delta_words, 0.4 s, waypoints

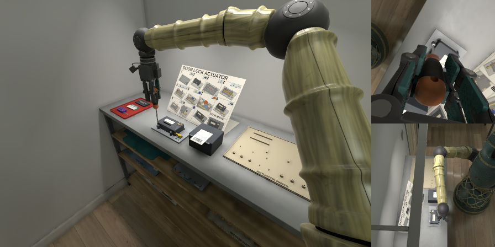R -152 293 670, 2 100 1, 36 -1 93, 31. Base. Camera 491, 0 55 83, 100 0 0

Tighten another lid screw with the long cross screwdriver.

R down 3 away 5 cw 53 tipleft 1 close 30 B500500500
